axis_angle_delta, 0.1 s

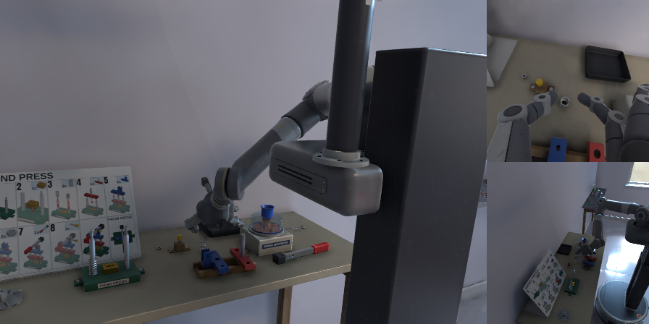R 558 155 95, 71 -2 -70, 7 -99 9, 36, tips 0 -31 175, 30 122 159, 0 29 178, -30 125 157. Base. Camera -539 572 558, 88 -44 -20, -43 -90 5

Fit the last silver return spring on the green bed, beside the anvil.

position: 0.3 0.0 -0.8; rotation: -0.29 -0.66 -0.69 0.1; gripper: 3.6; thumb: 0.0 -0.1 0.0; index: 0.0 0.3 -0.3; middle: 0.0 0.0 0.0; ring: 0.0 0.0 0.0
base: 0.0 0.0 0.0
